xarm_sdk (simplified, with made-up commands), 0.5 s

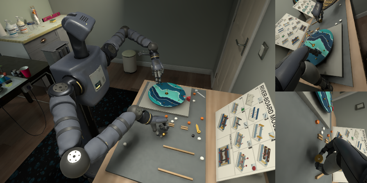R 546 -123 35, 47 -26 -84, 51 86 3, 11, tips 15 28 124, 16 64 125, 6 43 66, -9 40 58, -21 39 53. L 399 299 78, 5 -7 -100, -52 85 -9, 96, tips 15 12 123, 24 -105 125, 6 -106 125, -10 -40 66, -21 -39 60. Base. Camera 609 -623 742, -28 72 -64, 95 32 -5
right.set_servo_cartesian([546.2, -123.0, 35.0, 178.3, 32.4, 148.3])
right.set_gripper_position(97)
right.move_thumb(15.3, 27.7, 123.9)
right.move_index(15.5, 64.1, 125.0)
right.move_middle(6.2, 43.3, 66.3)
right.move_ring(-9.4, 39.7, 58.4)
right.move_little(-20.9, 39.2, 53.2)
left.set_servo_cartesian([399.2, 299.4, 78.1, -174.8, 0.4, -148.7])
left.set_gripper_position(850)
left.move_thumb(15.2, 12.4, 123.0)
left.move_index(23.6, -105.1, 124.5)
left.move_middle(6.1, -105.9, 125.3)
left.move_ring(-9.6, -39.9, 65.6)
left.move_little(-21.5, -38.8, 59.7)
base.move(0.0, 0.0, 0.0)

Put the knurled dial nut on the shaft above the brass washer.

right.set_servo_cartesian([547.6, -123.9, 36.5, 178.4, 10.5, 148.4])
right.set_gripper_position(0)
right.move_thumb(16.3, 41.3, 120.2)
right.move_index(17.4, 51.6, 121.1)
right.move_middle(6.3, 44.3, 62.6)
right.move_ring(-10.4, 40.8, 57.2)
right.move_little(-20.9, 40.2, 51.9)
left.set_servo_cartesian([399.1, 299.4, 78.0, -174.8, 0.4, -148.7])
left.move_thumb(15.2, 11.7, 123.5)
left.move_index(23.8, -105.5, 124.9)
left.move_middle(6.0, -106.1, 125.2)
left.move_ring(-9.7, -39.9, 65.5)
left.move_little(-21.3, -38.7, 59.7)
base.move(0.1, 0.0, 0.0)
